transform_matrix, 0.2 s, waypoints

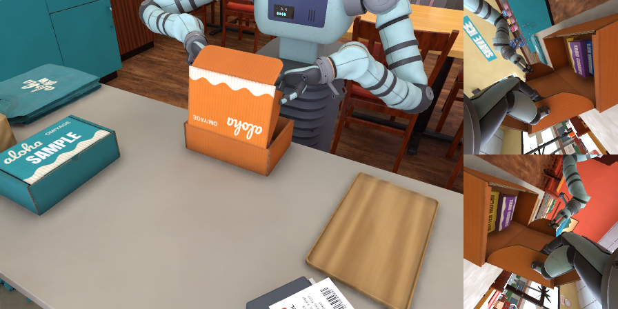R 495 -107 982, 90 17 -40, -16 99 7, 0, tips 14 33 102, 18 42 105, 4 43 102. L 496 107 981, 90 -17 -39, 16 98 -7, 0, tips 14 -33 102, 18 -42 105, 3 -44 101. Base. Camera 1203 347 1373, -71 -36 -60, -46 89 1
right matrix: -0.403 -0.159 0.901 0.495 -0.002 0.985 0.172 -0.107 -0.915 0.068 -0.397 0.982; gripper: 0.000; thumb: 0.014 0.033 0.102; index: 0.018 0.042 0.105; middle: 0.004 0.043 0.102
left matrix: -0.398 0.158 0.904 0.496 -0.004 0.985 -0.174 0.107 -0.917 -0.073 -0.392 0.981; gripper: 0.000; thumb: 0.014 -0.033 0.102; index: 0.018 -0.042 0.105; middle: 0.003 -0.044 0.101
base: 0.000 0.000 0.000

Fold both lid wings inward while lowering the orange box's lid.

right matrix: -0.379 -0.160 0.912 0.482 0.002 0.985 0.174 -0.104 -0.926 0.068 -0.373 0.971; thumb: 0.014 0.052 0.093; index: 0.016 0.022 0.094; middle: 0.004 0.041 0.101
left matrix: -0.374 0.177 0.910 0.483 0.007 0.982 -0.188 0.107 -0.927 -0.064 -0.369 0.970; thumb: 0.014 -0.052 0.093; index: 0.016 -0.021 0.094; middle: 0.004 -0.044 0.100
